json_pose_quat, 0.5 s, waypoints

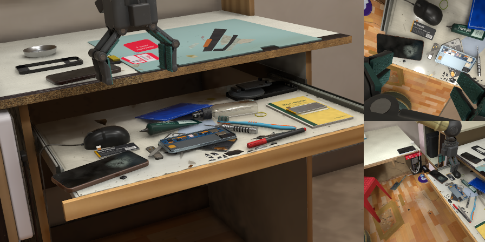R 676 -823 784, 0 1 -100, -65 -76 0, 112. Camera 227 70 1035, 36 -87 -33, -93 -36 -8
{"arm": {"position": [0.676, -0.823, 0.784], "rotation": [0.003, -0.938, 0.348, 0.004], "gripper": 0.112}}

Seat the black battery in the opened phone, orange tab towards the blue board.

{"arm": {"position": [0.704, -0.851, 0.750], "rotation": [0.002, -0.921, 0.390, 0.000]}}
